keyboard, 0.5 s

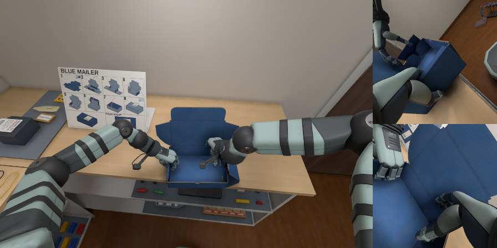R 100 588 354, -1 100 2, -19 -2 98, 72, tips 13 -3 105, 18 82 106, 3 81 105, -11 81 102. L -71 673 347, 4 100 -1, -100 4 7, 3, tips 13 -31 104, 22 -48 104, 3 -47 103, -10 -47 101. Base. Head 6 49. Camera 1512, 0 75 66, 100 0 0

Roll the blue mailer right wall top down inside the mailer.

R> d41 f5 w3 L> x3 thumb 0 -1 0 index 0 -3 1
